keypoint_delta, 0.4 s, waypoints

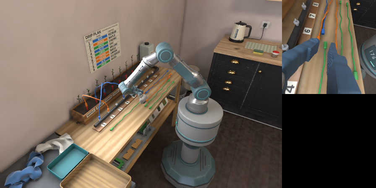R -6 909 1245, 47 62 63, 79 4 -62, 24. Base. Camera 1001, -1 60 80, 100 1 0

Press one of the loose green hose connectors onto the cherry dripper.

R530547533496470522503459533
